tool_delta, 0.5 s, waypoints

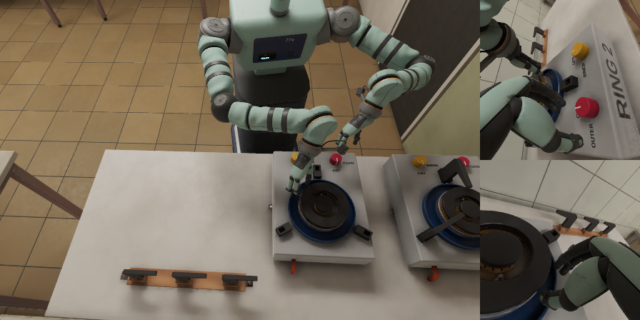R 157 745 355, 17 97 -18, -74 0 -68, 35, tips 13 16 104, 18 63 105, 3 63 105. L 316 729 486, 13 97 -22, 85 0 53, 44, tips 13 -11 105, 18 -68 105, 4 -67 105. Base. Camera 1673, -3 85 52, 100 4 0

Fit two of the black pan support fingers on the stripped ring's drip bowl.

R506508475501502494472t502523494i500485497m500489498 L455476509486493468484t500492500i500508500m500507500 B500500500
